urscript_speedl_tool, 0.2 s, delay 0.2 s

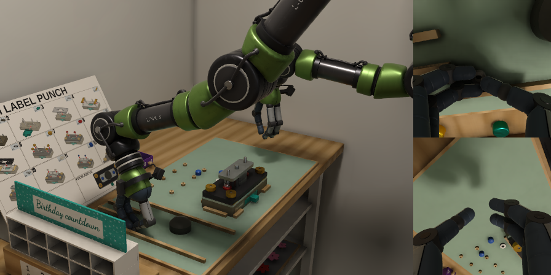R 177 519 1356, 0 100 0, 48 0 -88, 19, tips 0 -19 145, 12 18 146, -12 17 146. L -147 619 988, 0 100 1, 69 1 -73, 1, tips 0 7 128, 12 -16 130, -12 -6 129. Base. Camera 630, 1 37 93, 100 -2 0

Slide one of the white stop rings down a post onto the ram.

speedl(in_tool([0.000, 0.000, 0.000, 0.00, 0.00, 0.00]), a=5) # right
rq_move(215) # right
set_thumb([0.000, 0.000, 0.000]) # right
set_index([0.000, 0.000, 0.000]) # right
set_middle([0.000, 0.000, 0.000]) # right
speedl(in_tool([0.000, -0.001, -0.033, 0.00, 0.00, 0.00]), a=5) # left
rq_move(255) # left
set_thumb([0.000, 0.000, 0.000]) # left
set_index([0.000, 0.000, 0.000]) # left
set_middle([0.000, 0.000, 0.000]) # left
set_base([0.000, 0.000, 0.00])
